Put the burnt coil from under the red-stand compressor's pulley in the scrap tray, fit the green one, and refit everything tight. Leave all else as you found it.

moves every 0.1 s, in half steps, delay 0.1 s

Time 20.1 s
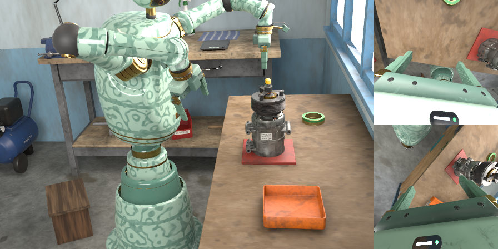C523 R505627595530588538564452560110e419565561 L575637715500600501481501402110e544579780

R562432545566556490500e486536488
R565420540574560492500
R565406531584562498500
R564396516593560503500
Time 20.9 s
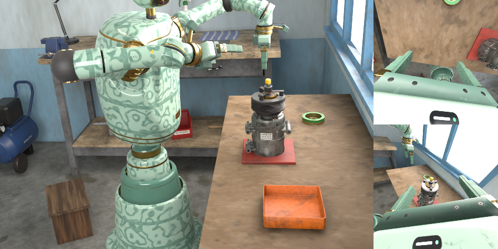C523 R532586600580513559560474425110e417582555 L574637715500600501481501402110e544579780

R552410438626538526500
R550428429629534528500
R547448426631528534500
R545470429631522536500
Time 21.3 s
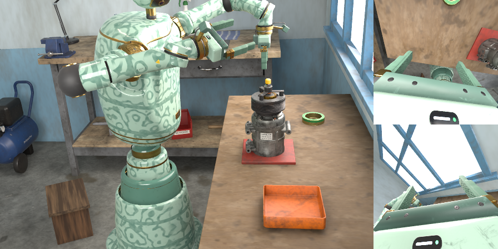C523 R543570585593485534536563431110e422591552 L574637715500600501481501402110e544579780

R545492438629518540500
R542512451628514542500
R539532465624512546500
R536550474618514552500
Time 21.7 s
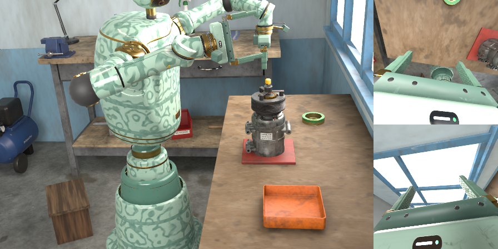C523 R552572573599493511505599515110e430596549 L575637715500600501481501402110e544579780

R533578482609518558500
R527602485598526566500
R515616486582530570500
R497618489565532572500
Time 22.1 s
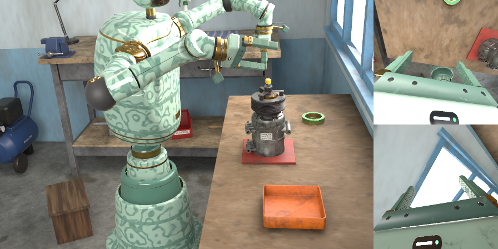C523 R558593569594534503477555580110e442599547 L575637715500600501481501402110e544579780

R481610496551532571500
R468598500541532570500e542484499
R459582504533530567500
R451562504525528561500e530466501
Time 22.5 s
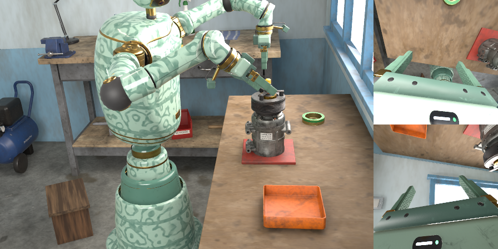C523 R552615569566575503482511598110e451597547 L575637715500600501481501402110e544579780

R448552502518526557500
R447536500511524553500
R450526499507520548500
R454514496502518540500
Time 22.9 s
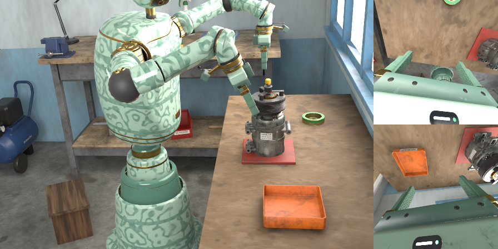C523 R541624570533594505499496600110e457593547 L575637715500600501481501402110e544579780

R456506496500516537500
R462502494498514531500
R467498493497512526500
R474496492497510521500
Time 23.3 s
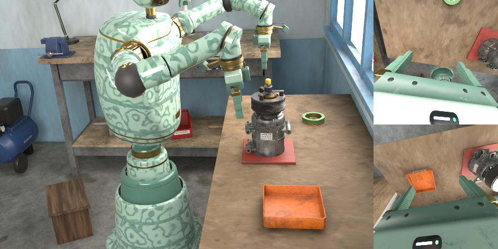C523 R533625569510599502511497599110e461590548 L575637715500600501481501402110e544579780

R480496495497508517500
R484496495497506512500
R489496496498504508500e495460509
Re493454508
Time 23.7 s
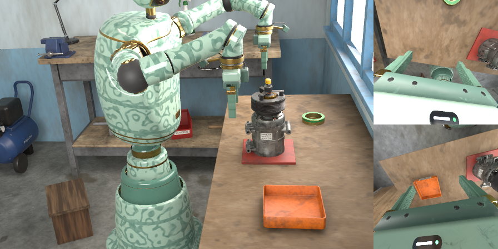C523 R530624568500600500516500599110e462585549 L575637715500600501481501402110e544578780

hold
hold
hold
hold
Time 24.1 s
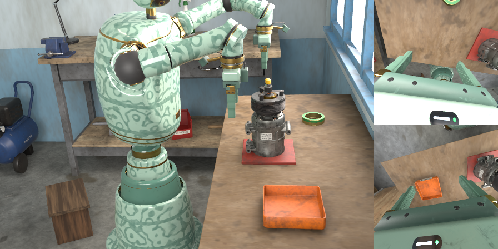C523 R530624568500600500516500599110e461582550 L575637715500600501481501402110e544579780

hold
R497498501500532500460 L497486477500504500460
R497500501500566500460 L495470449500508500460
R498500499500578500460 L492454426500510500460
R500500500500572500460 L492446414500512500468
